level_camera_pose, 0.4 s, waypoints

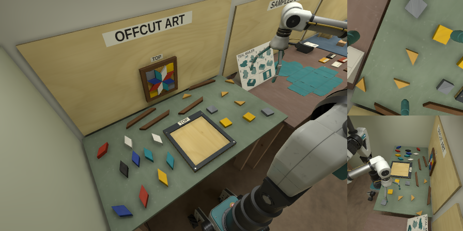R 507 529 813, 0 100 0, -87 0 -50, 154, tips 0 -83 200, 72 42 200, -72 42 200. Base. Camera 788, -4 73 68, 100 5 0
R627632453500600500413500450154t500500500i500500500m500500500 B500500500

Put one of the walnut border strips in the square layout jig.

R626632453500600500413500450122t500518500i485491500m515491500
